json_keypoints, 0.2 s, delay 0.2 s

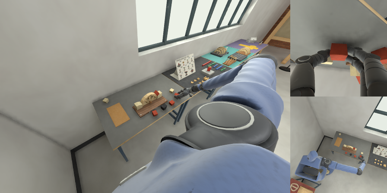R 517 -925 13, 62 22 -75, -33 94 0, 41, tips 0 -32 176, 15 31 178, -15 31 178. Base. Head -40 45. Camera 115 -65 874, 54 -45 -72, -64 -76 0
{"arm": {"points": [442.0, -951.5, 103.4, 527.1, -954.2, 13.5, 506.6, -896.5, 13.2], "thumb": [0.0, -32.4, 176.4], "index": [15.2, 31.3, 178.2], "middle": [-15.2, 31.4, 178.3]}, "base": [0.0, 0.0, 0.000], "head": [-0.700, 0.791]}

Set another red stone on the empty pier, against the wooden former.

{"arm": {"points": [443.9, -944.4, 137.8, 526.5, -940.0, 47.8, 511.0, -896.5, 47.6], "thumb": [0.0, -18.3, 172.2], "index": [15.2, 20.3, 175.2], "middle": [-15.2, 20.4, 175.3]}}
